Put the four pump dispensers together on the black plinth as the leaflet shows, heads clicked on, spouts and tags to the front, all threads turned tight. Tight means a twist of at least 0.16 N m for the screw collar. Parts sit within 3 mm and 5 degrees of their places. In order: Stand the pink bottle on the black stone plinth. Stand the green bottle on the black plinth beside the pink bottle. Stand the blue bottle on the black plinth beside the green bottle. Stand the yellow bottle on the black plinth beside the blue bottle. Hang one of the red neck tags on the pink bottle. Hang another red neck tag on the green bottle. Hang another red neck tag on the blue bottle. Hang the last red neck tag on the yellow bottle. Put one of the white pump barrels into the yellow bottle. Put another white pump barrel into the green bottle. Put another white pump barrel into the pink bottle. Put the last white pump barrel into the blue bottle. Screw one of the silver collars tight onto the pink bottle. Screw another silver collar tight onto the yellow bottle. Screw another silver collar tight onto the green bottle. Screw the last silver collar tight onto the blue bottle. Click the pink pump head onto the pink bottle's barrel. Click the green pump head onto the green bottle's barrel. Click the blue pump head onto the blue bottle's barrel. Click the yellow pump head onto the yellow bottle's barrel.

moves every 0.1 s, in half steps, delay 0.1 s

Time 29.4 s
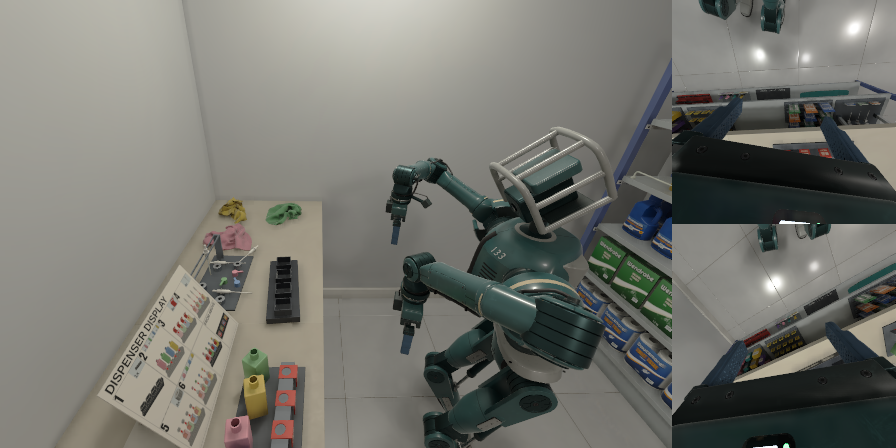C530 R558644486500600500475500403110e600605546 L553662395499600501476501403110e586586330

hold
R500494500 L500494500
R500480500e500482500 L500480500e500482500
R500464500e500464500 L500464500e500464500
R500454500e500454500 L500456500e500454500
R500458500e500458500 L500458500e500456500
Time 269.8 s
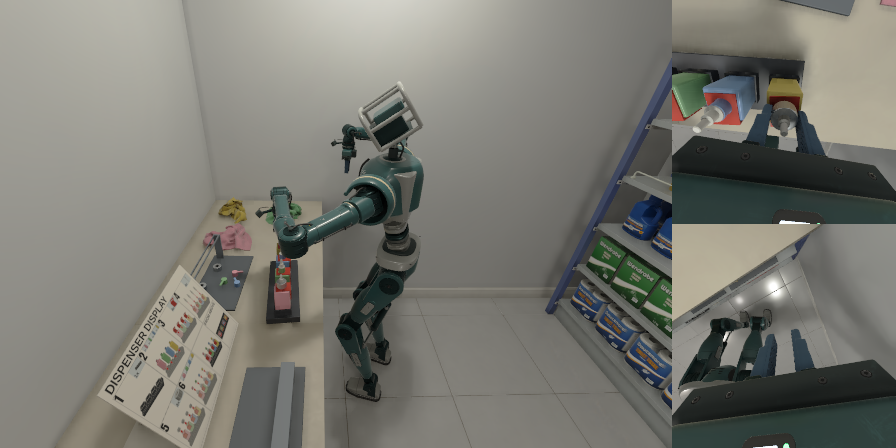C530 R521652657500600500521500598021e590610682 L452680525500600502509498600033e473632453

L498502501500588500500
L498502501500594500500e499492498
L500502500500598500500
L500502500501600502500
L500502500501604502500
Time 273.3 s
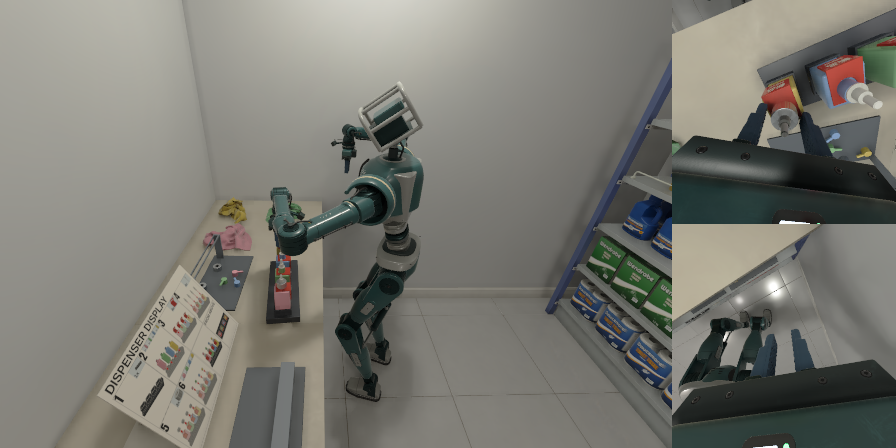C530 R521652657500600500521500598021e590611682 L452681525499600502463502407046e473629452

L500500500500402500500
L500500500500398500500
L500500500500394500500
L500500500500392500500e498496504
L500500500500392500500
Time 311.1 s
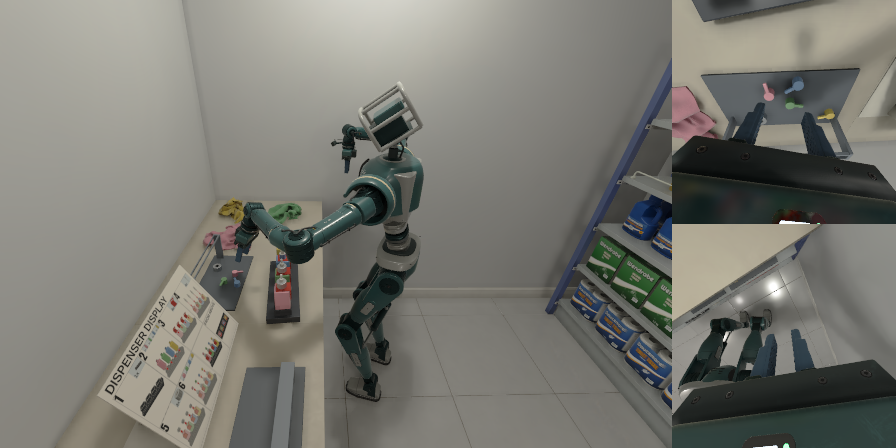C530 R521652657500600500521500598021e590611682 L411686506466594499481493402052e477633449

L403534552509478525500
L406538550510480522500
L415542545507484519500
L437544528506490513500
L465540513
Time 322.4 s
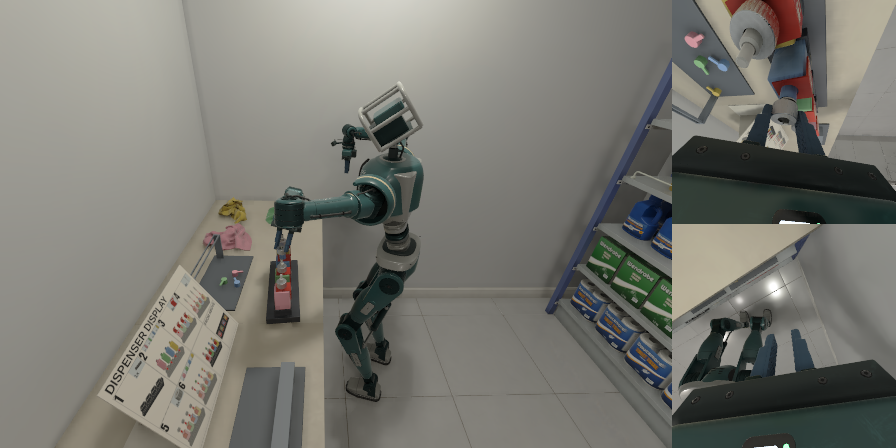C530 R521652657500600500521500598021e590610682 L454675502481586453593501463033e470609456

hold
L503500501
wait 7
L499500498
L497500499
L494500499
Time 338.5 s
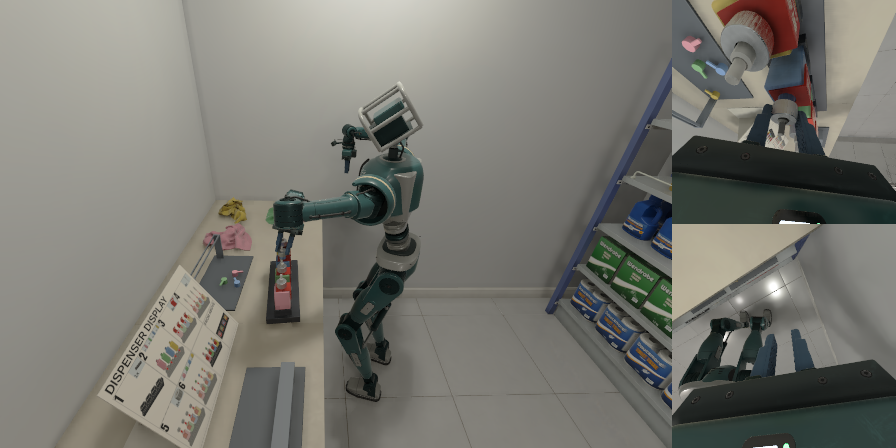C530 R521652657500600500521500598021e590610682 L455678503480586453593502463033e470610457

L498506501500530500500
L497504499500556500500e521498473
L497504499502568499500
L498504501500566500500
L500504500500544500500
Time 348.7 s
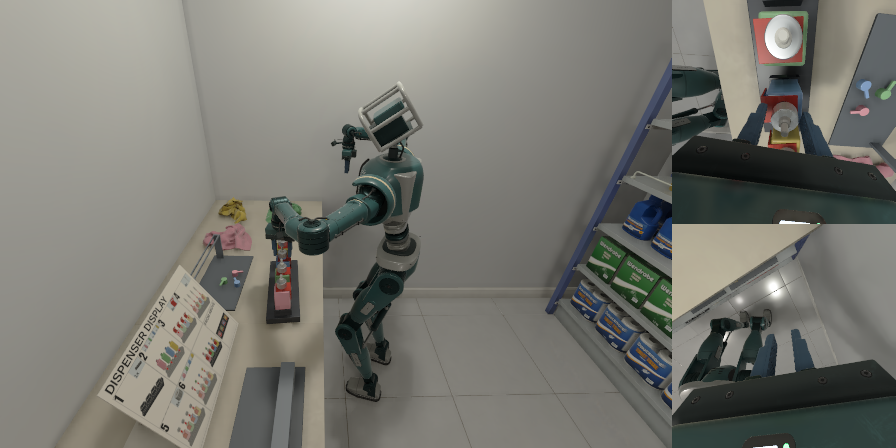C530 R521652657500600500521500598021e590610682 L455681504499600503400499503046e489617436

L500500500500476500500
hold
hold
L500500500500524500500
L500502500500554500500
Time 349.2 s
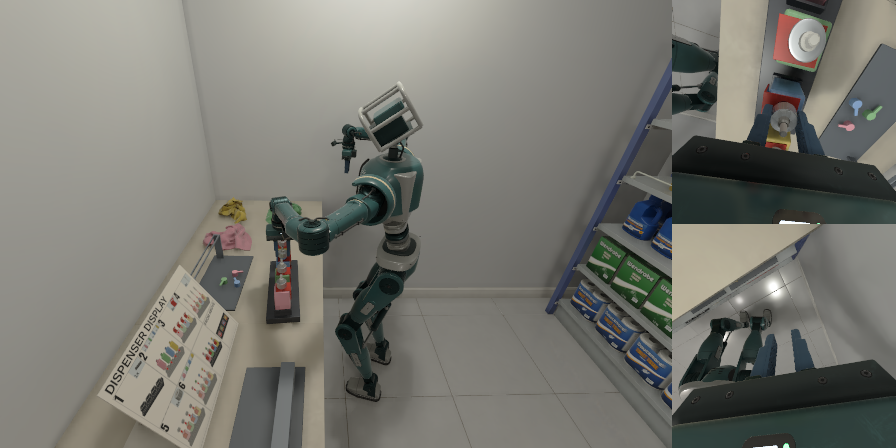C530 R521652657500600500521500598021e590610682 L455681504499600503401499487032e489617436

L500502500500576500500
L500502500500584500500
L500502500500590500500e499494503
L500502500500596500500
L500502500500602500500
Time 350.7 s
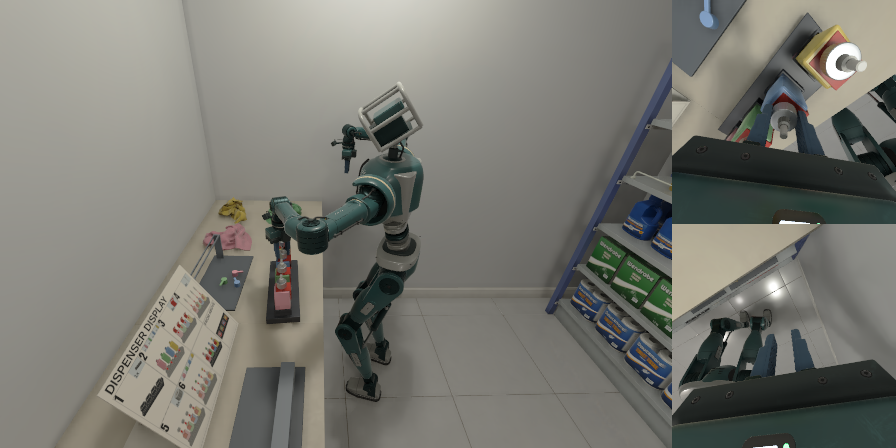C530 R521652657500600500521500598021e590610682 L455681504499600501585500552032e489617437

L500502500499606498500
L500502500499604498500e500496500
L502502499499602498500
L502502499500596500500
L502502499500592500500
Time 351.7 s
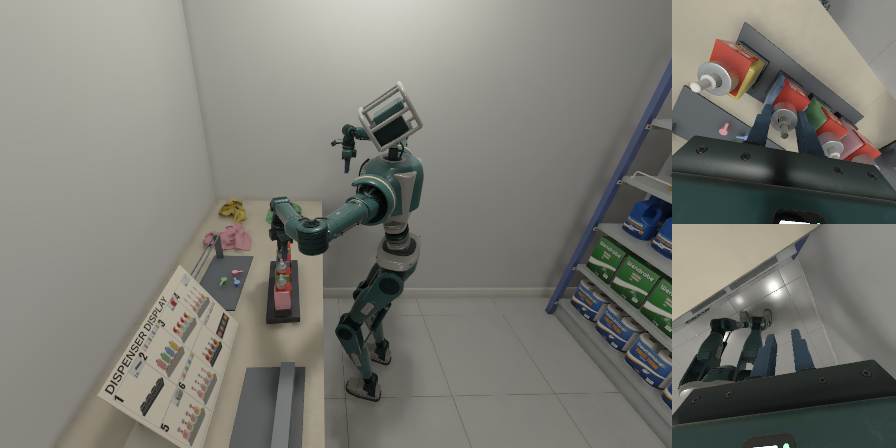C530 R521652657500600500521500598021e590610682 L455681504498600502549502413032e489617437

hold
L500502500500498500514
hold
hold
hold
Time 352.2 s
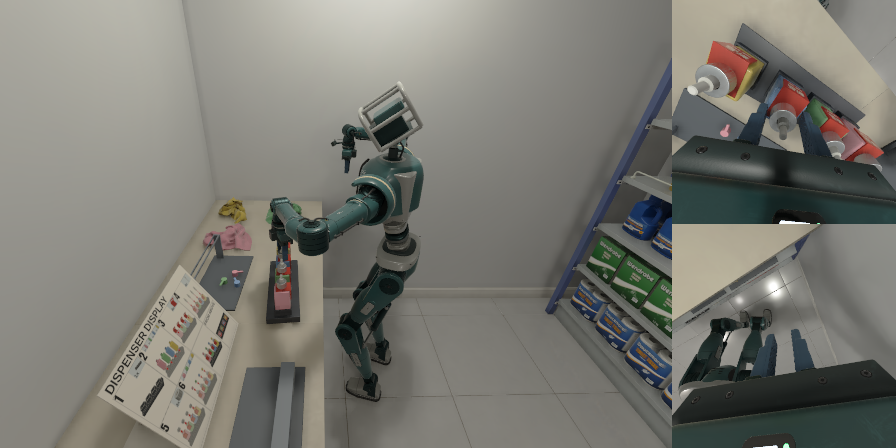C530 R521652657500600500521500598021e590610682 L455682504498600502549502413046e489617436

hold
L500498500502478499500e501492502
L500498500502446499500
L500498500500424500500
L500500500499416498500
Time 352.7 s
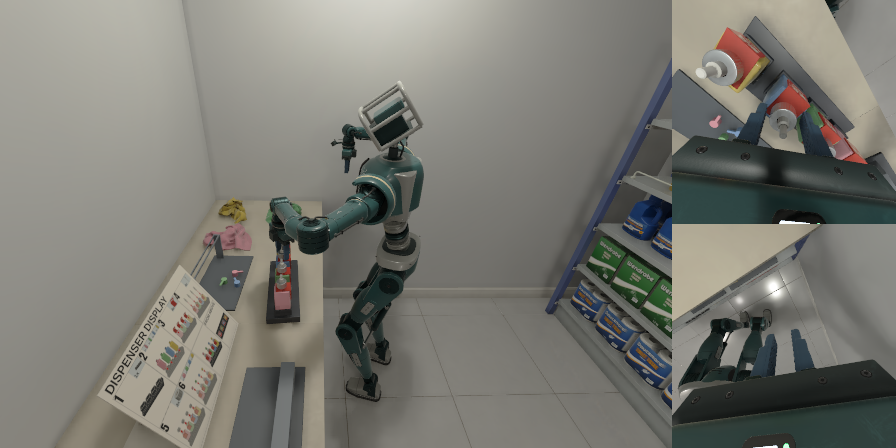C530 R521652657500600500521500598021e590610682 L455681504499600502569503428046e489616436

L500500500500410500500
L500500500500404500500
L500500500500400500500
L500500500500396500500
L500500500500394500500e501496502
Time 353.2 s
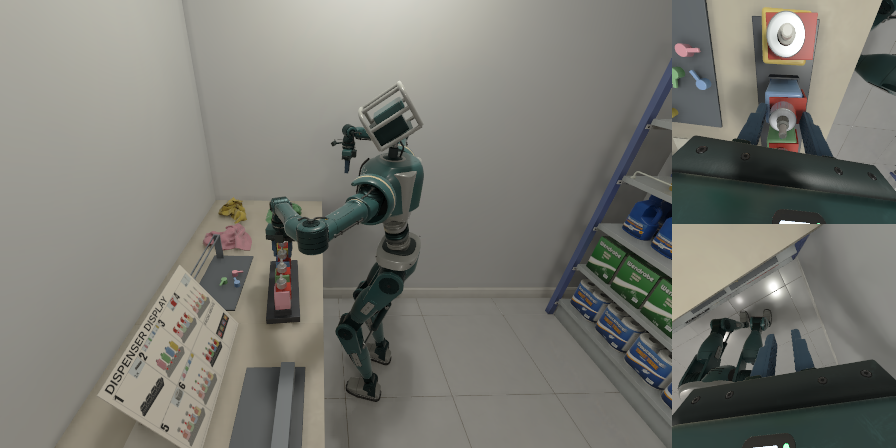C530 R521652657500600500521500598021e590610682 L455681504499600502600501505046e489617437

L500500500500392500500
L500500500500390500500
L500500500500388500500
L500500500500386500500
L500500500500386500500
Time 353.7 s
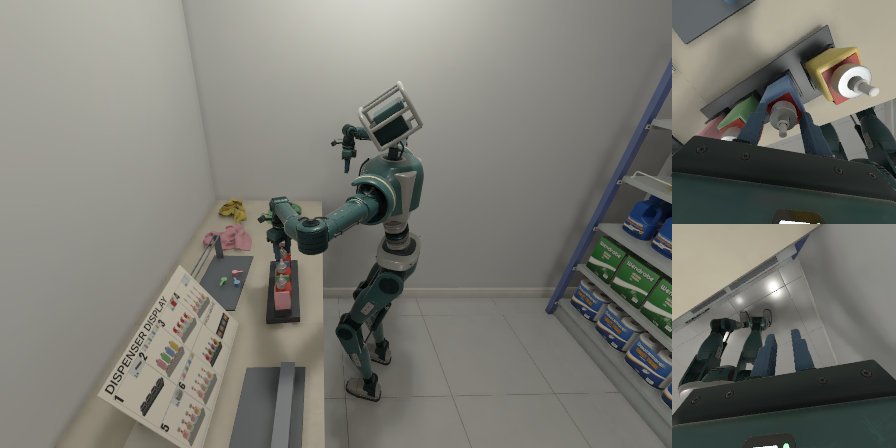C530 R521652657500600500521500598021e590610682 L455681504499600502549499587046e489617437

L500500500500388500500e503496501
L500500500500390500500
L500500500500392500500
L502502499500394500500
L500500500500396500500
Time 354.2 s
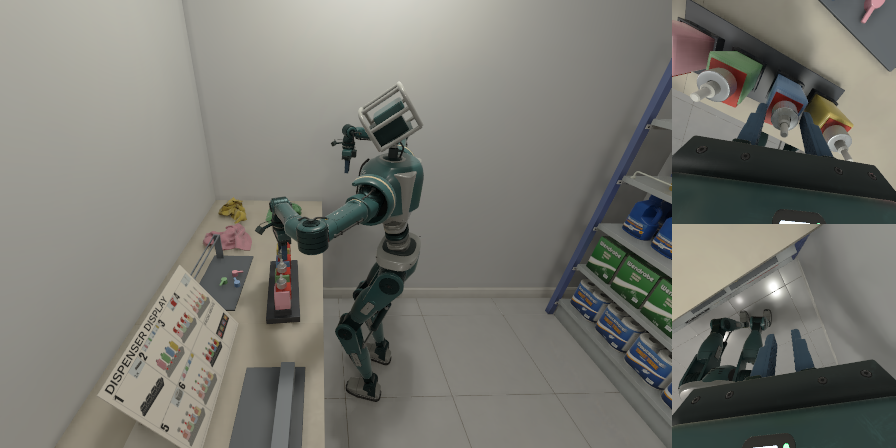C530 R521652657500600500521500598021e590610682 L455681504500600502452498588046e489617437

L500500500500398500500e501494502
L500500500500402500500
L498500501500408500500
L500500500502414499500
L500500500500420500482
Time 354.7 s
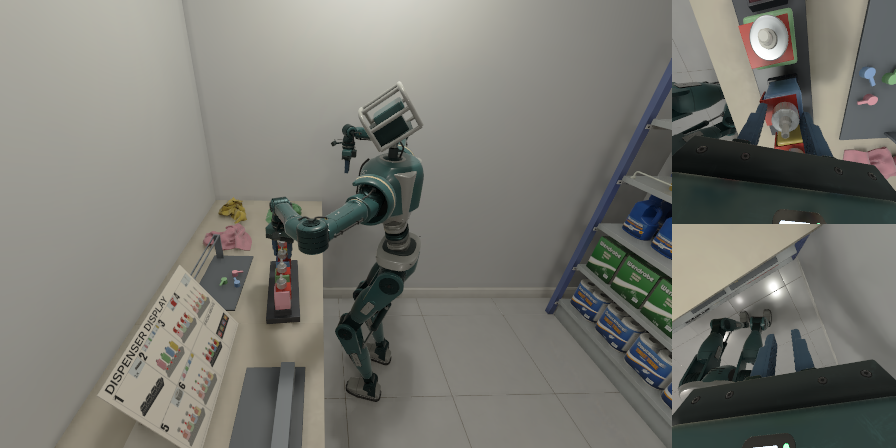C530 R521652657500600500521500598021e590610682 L455681504499600502402499518046e489617437

L500500500500444500500
L500500500500476500500
L500500500
hold
L500500500500522500500
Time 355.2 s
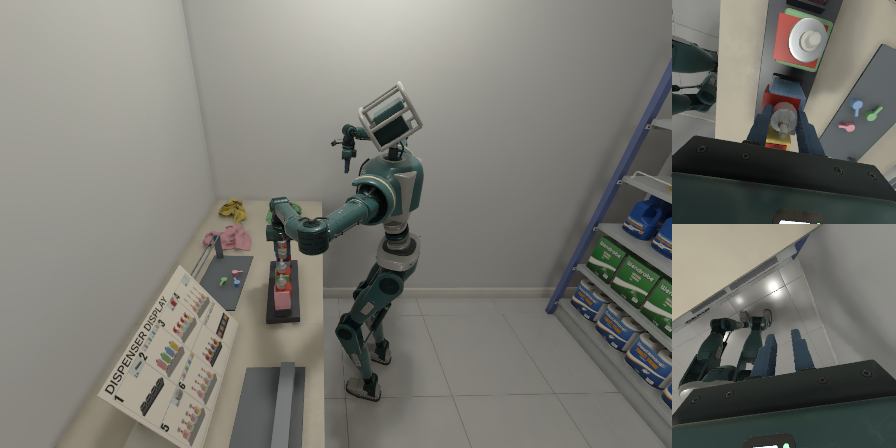C530 R521652657500600500521500598021e590610682 L455681504499600502401499485033e489617436

L500500500500554500500
L500500500500576500500
L500502500500586500500
L500502500500592500500
L500502500500596500500e499494503
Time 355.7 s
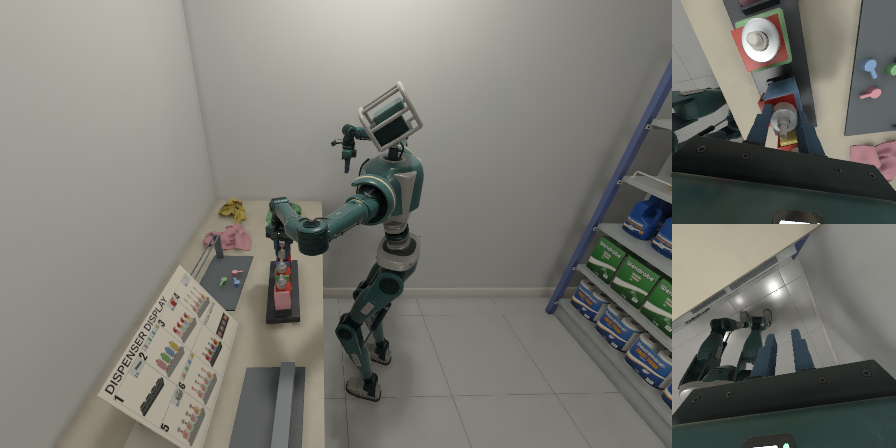C530 R521652657500600500521500598021e590610682 L455681504499600502409498541033e489617436

L502502499500600500500
L502502499500602500500
L503502501500606500500
L501502502500610500500
L500502500499612498500
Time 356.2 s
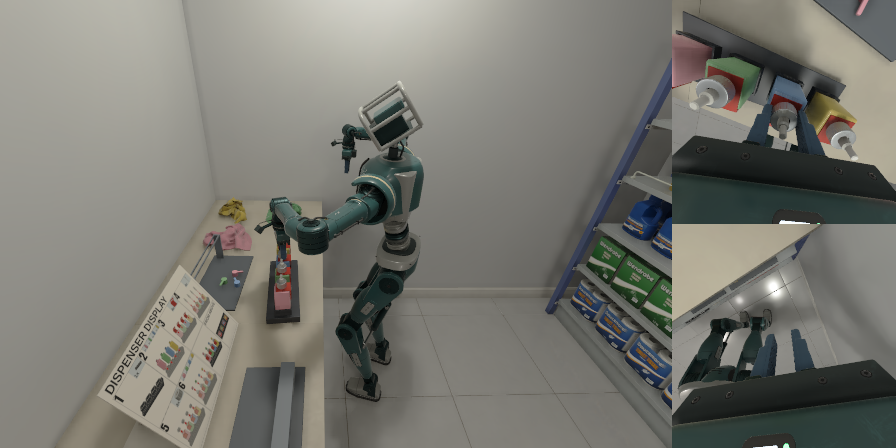C530 R521652657500600500521500598021e590610682 L455681504499600502479498598033e489617437

L500502500499612498500
Re499500498 L502502499502612499500e502494499
L502502499502614499500
L503502501500612500500
L503502501499612498500
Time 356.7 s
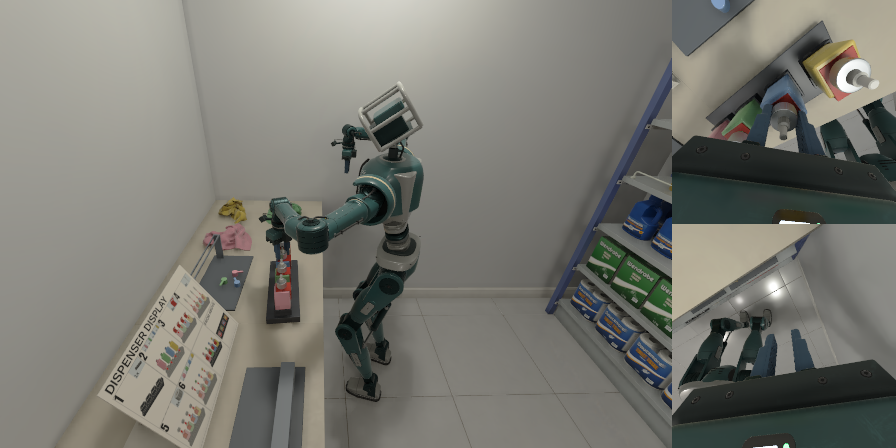C530 R521652657500600500521500598021e590610682 L455682504499600502573500568033e489616437

L503502501499610498500
L500502500501608497500
L502500499501604497500
L502500499501600497500
L503502501500596500500e503494501
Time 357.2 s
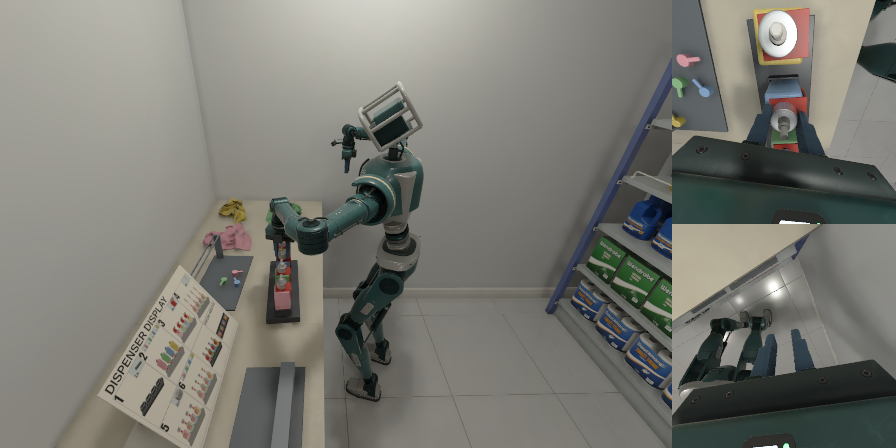C530 R521652657500600500521500598021e590610682 L455682504498600502598502478033e489617437

L503502501499594498500
L501500502499590498500
L500500500499584498505
L502500499500558500500
L502500499500526500500
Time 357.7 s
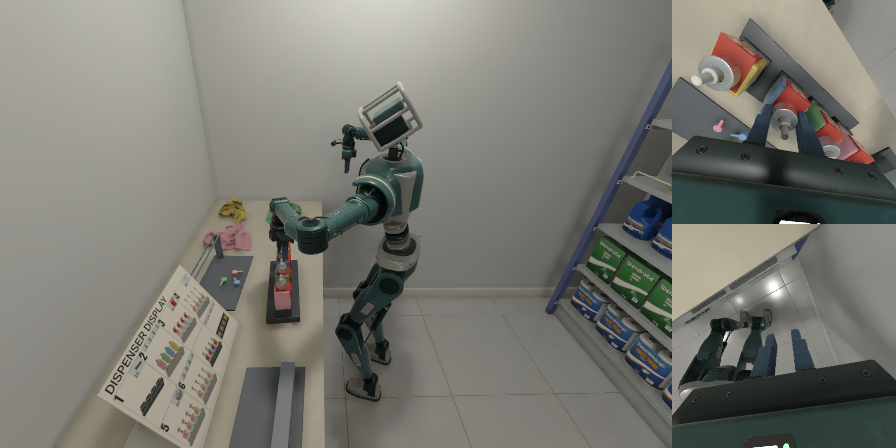C530 R521652657500600500521500598021e590610682 L455682504499600502554502416032e489617437

hold
hold
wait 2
L500500500500502500515
hold
hold
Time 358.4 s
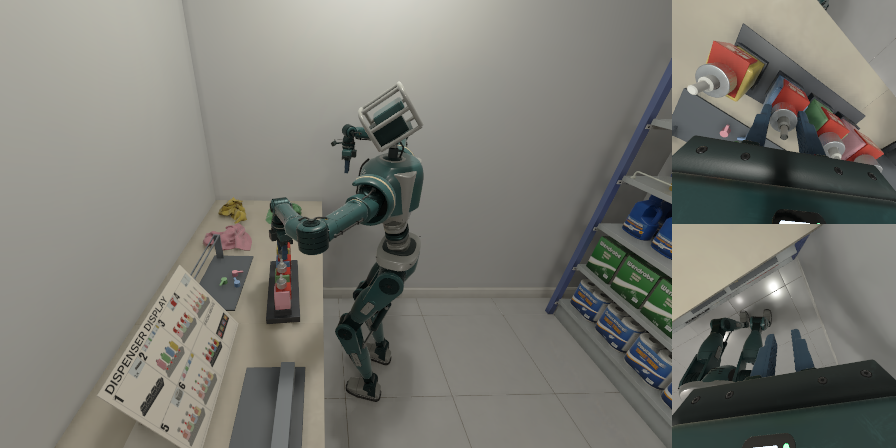C530 R521652657500600500521500598021e590610682 L455682504499600502549503413039e489617437

hold
hold
L500500500
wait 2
L498474501
L493446500
L470428505500502500500
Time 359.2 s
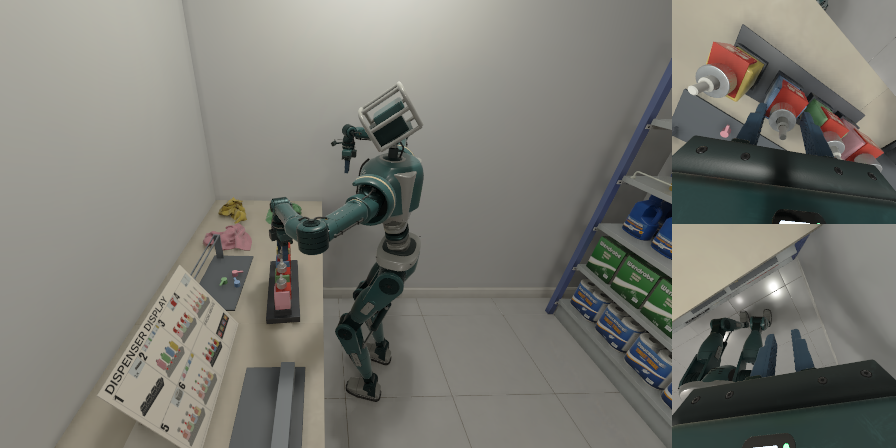C530 R521652657500600500521500598021e590610682 L455680504499600502548503413048e489616436

L443428510497506499494
L418442517497510499500e455464538
L405464518499512498500e448466549
L396482516500512500500e447472555
L395496517498514501500
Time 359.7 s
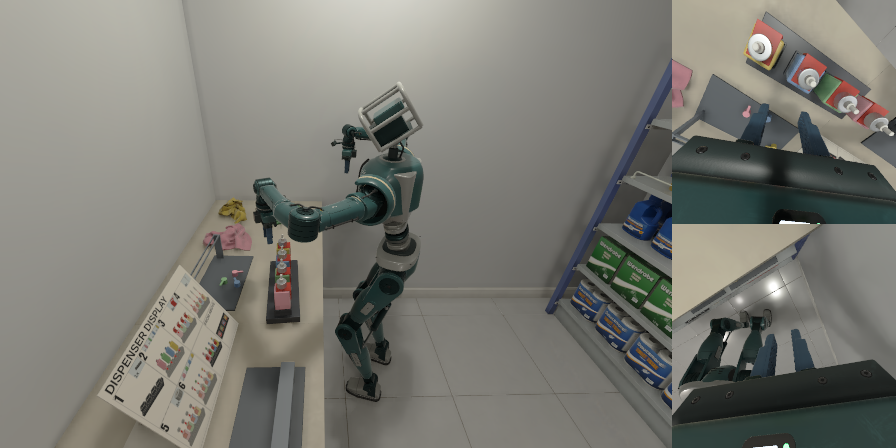C530 R521652657500600500521500598021e590610682 L439664507499600502543502410042e481610444

L396514519498514501500
L402534517498514501500
L417560515498514501500
L434582511500514500500
L450598508500514500500
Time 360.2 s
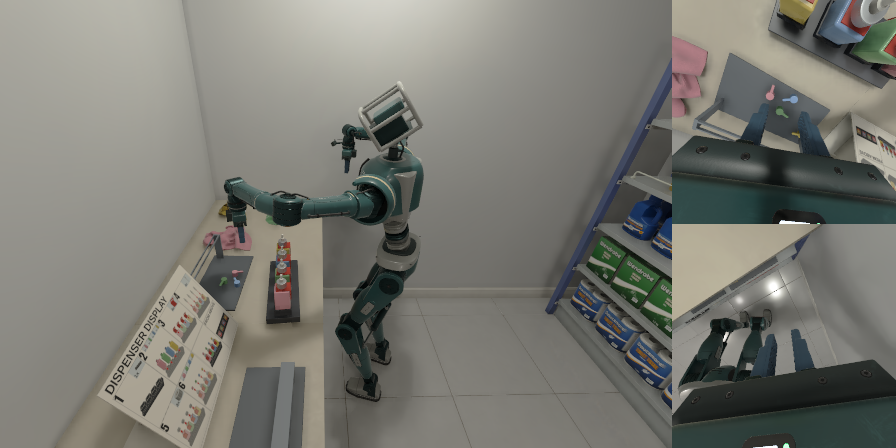C530 R521652657500600500521500598021e590610682 L413670511500600501531501405042e468609460

L461604506498512501500
L467606504498510501500e481538541
L473602503498510501500
L484582501
L493558500
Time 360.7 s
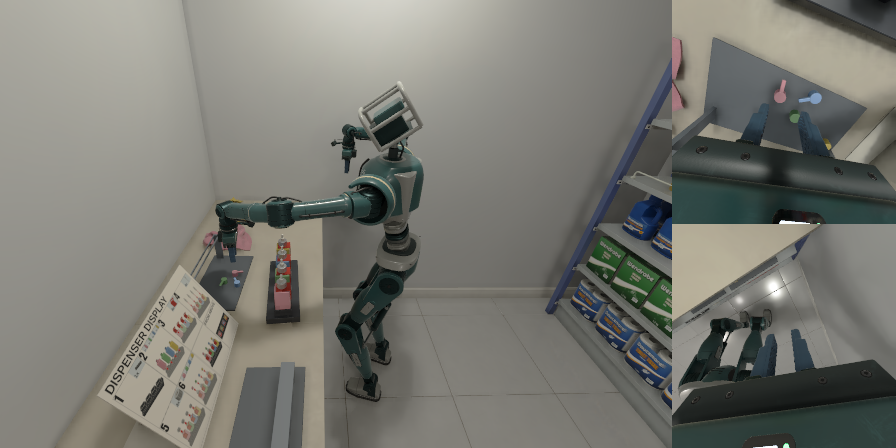C530 R521652657500600500521500598021e590610682 L402695513501600500521500402042e461619473

L497530499501500502500
hold
L502502499
hold
hold
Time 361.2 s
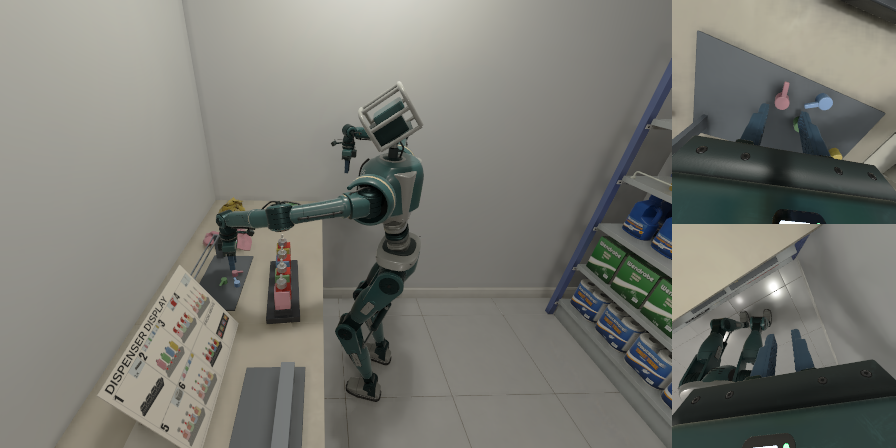C530 R521652657500600500521500598021e590610682 L401703513500600500520500402042e460623475

hold
L501518502503502501500
L499536503504502502500
L499546503
L502546503
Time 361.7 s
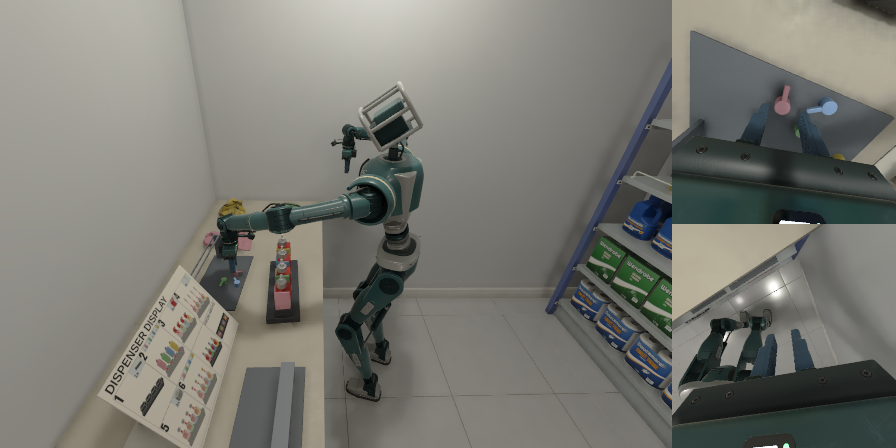C530 R521652657500600500521500598021e590610682 L401708513499600502520502402042e460625475

L501536502
L500526500
L500512500
hold
L500500500
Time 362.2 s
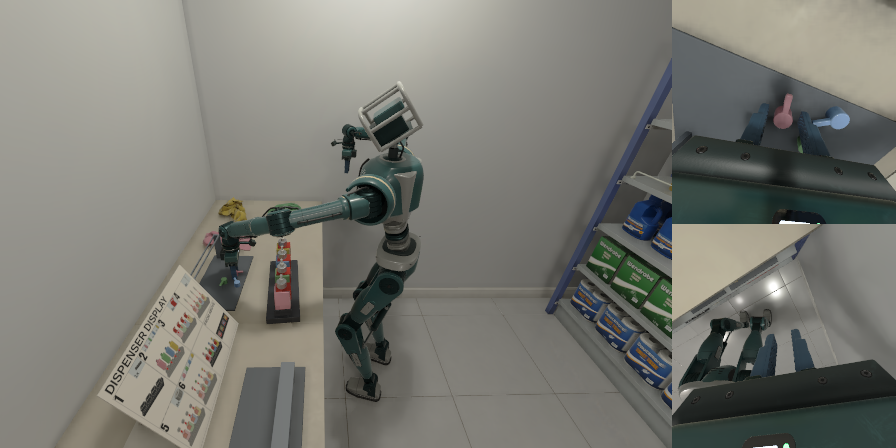C530 R521652657500600500521500598021e590610682 L401715514499600502520502402042e460629477

L500500500500500500472
hold
hold
hold
hold
hold
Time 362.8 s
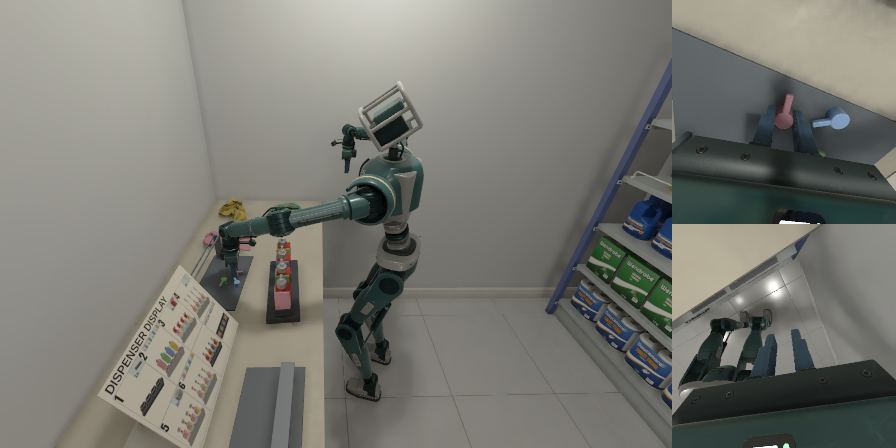C530 R521652657500600500521500598021e590610682 L401715514499600502520502402023e460629477

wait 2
L502474499
L504446495
L512418485
L522408474
L529402467
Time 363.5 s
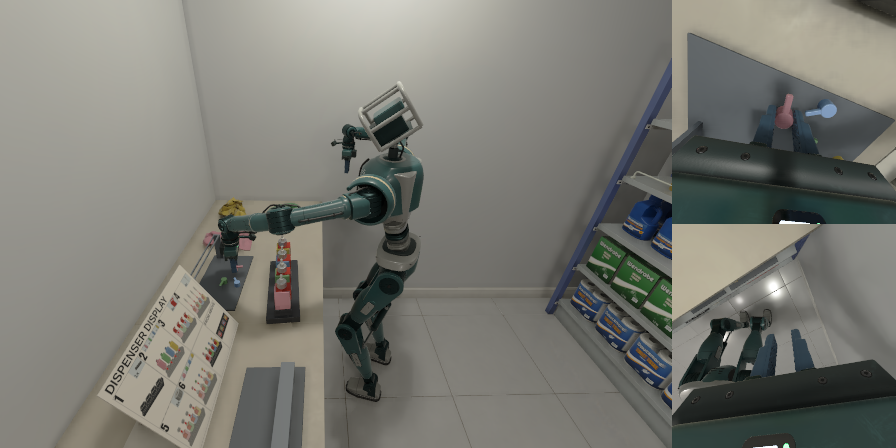C530 R521652657500600500521500598021e590610682 L403705512499600502520502402023e461624472

L532402465
L532400465499502498500e532454449
L534402464
L541408460
L547418451
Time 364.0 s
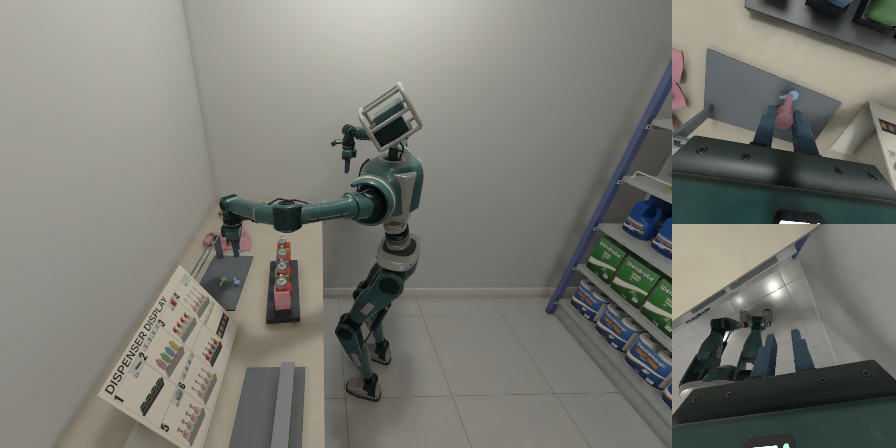C530 R521652657500600500521500598021e590610682 L411679504498600502518502402023e470612457

L558438439499502498500
L566460429
L572480423501502497500
L575492421500502496500
L575498421
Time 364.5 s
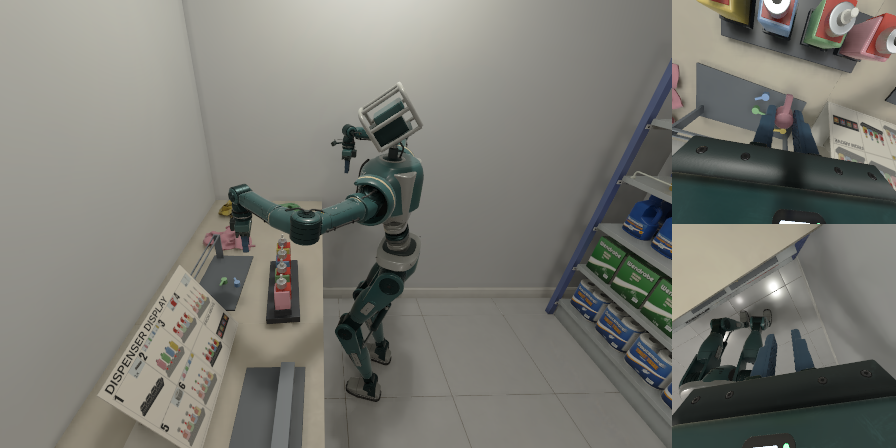C530 R521652657500600500521500598021e590610682 L427665487498600501517502401023e486613439

L575500421
L577502420499502498500
L577502420
L575500421e593550474
L577500423501502497500e592542481
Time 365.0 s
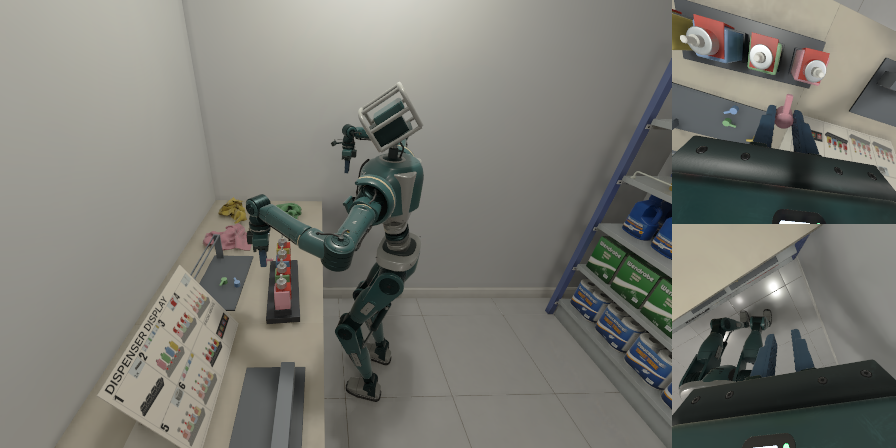C530 R521652657500600500521500598021e590610682 L447664466499600501516501401023e509624427

L575504424e596522486
L572506430e593498490
L547508465e559482496
L518512503e522478498
L500510512
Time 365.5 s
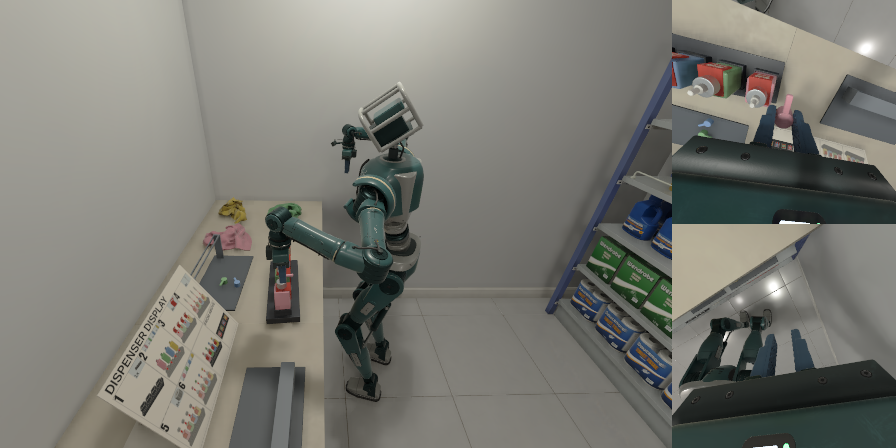C530 R521652657500600500521500598021e590610682 L465665449499600501515501401023e532628423

L499504506
hold
hold
L498500501
hold
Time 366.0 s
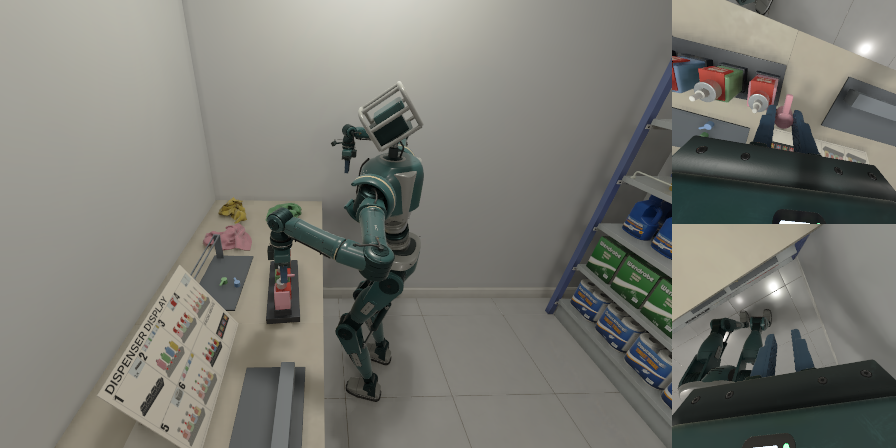C530 R521652657500600500521500598021e590610682 L465666451500600500515500401023e533626423

hold
hold
L494502513
L488504529498502501500
L484504539
L483504537501502502500
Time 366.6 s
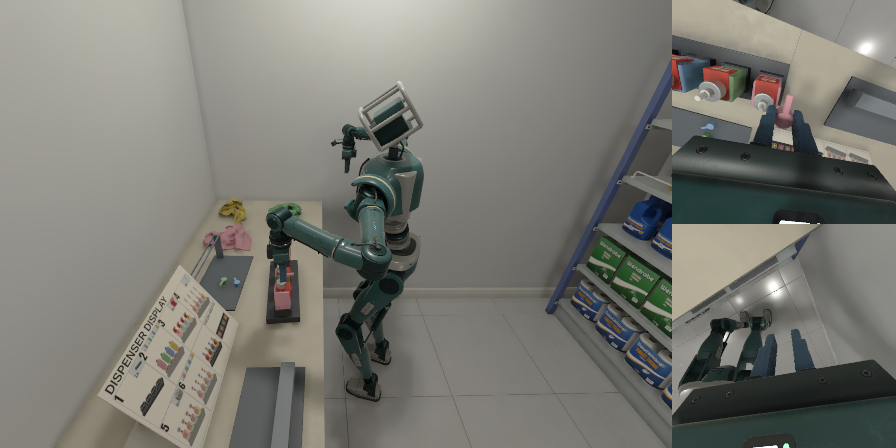C530 R521652657500600500521500598021e590610682 L463667454499600500514500401023e530626423

L486504530
L491504523501502502500
L496502512
hold
L500506500
